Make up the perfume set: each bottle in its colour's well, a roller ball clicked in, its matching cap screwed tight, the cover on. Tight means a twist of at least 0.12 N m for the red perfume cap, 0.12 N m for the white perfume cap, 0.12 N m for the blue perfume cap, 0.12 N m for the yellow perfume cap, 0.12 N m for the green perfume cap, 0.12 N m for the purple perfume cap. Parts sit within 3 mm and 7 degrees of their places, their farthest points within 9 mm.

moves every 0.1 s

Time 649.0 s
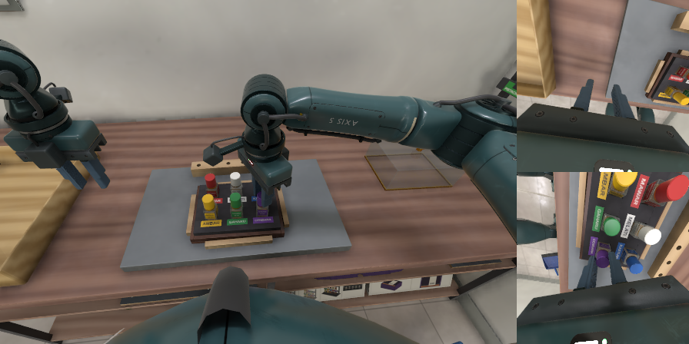C545 R506597327501600501452500588022e579550320 L423584324500600501600500507034e378538264

R500502500499518501500
hold
R500501500500504500500
hold
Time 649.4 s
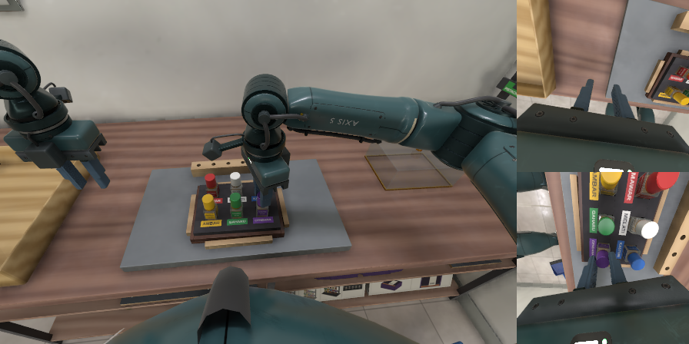C545 R506597327501600501461500592022e580551320 L423584324500600501600500507034e378538264

hold
hold
R500501500500502500518
hold
hold
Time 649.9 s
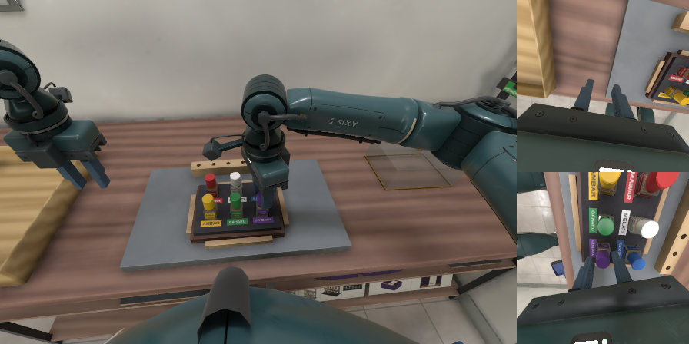C545 R506597327501600501462500593037e580551320 L423584324500600501600500507034e378538264

hold
hold
hold
R502494501
R505483502
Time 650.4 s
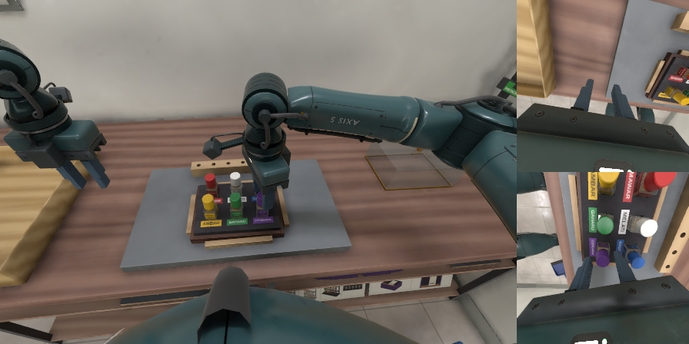C545 R506595327501600501463500593040e580550320 L423584324500600501600500507034e378538264

R515478507500499500500
R530482513
R543489519
R549495521500499500500
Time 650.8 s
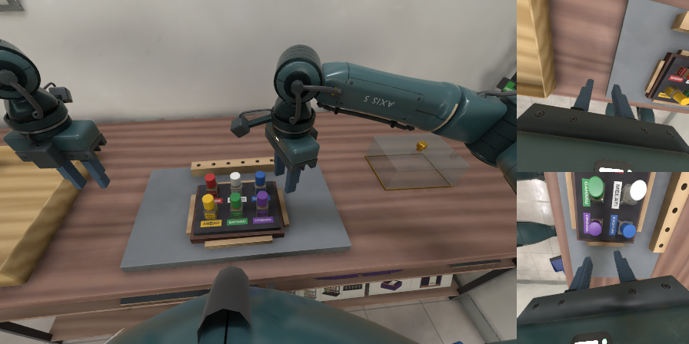C545 R520589333500600501462500592040e589547317 L423584324500600501600500507034e378538264

R551499522
R552501522500499500500
R552500523
R551500523500499500500
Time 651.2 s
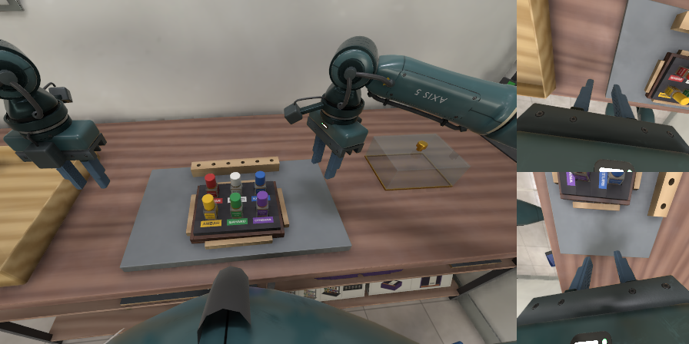C545 R541588343500600500460500592040e605547309 L423584324500600501600500507034e378538264

R551500523
R552500523500499499500
R552500523
R552500523501499499500
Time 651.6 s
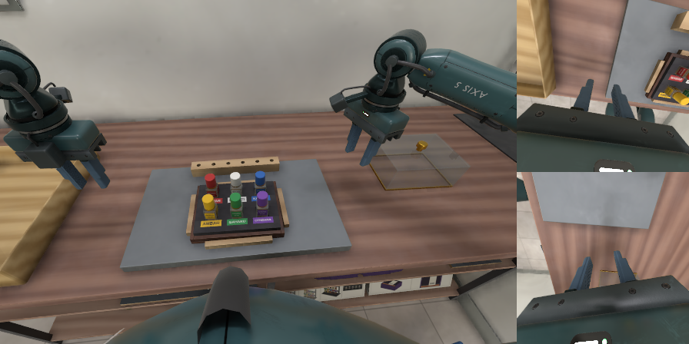C545 R562588352500600500459500591040e614546301 L423584324500600501600500507034e378538264

R552500523
R552500522
R552500522500499500500
R552500523
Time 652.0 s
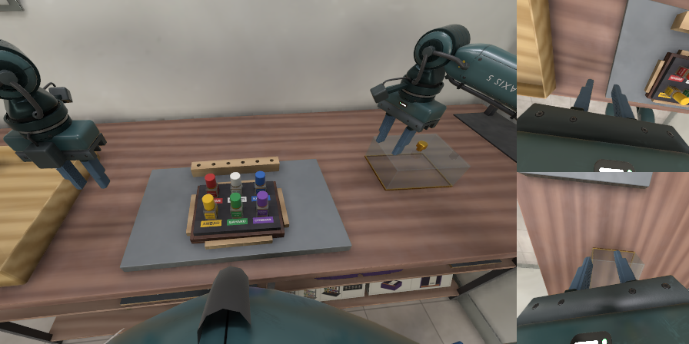C545 R584588362500600500458500591040e619545297 L423584324500600501600500507034e378538264

R551500523501499499500
R549500522501499499500e499494502
R545500520
R540500518500499499500
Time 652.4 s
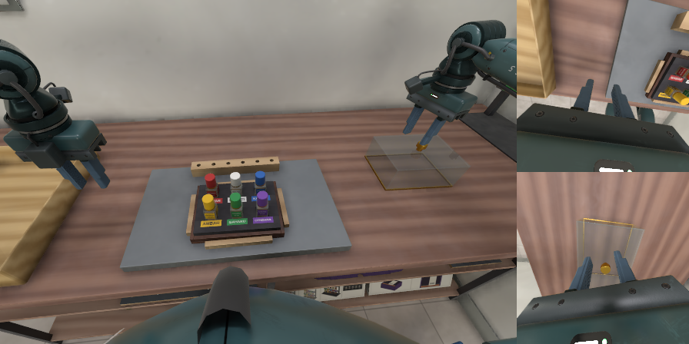C545 R604589371500600500457500590040e618544297 L423584324500600501600500507034e378538264

R532503514
R523505511
R515505507
R506503503
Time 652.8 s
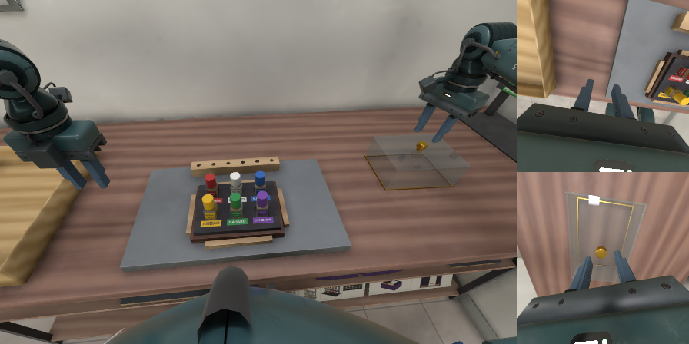C545 R612590375500600500456501590040e616543300 L423584324500600501600500507034e378538264

R501501501
hold
hold
R500510498
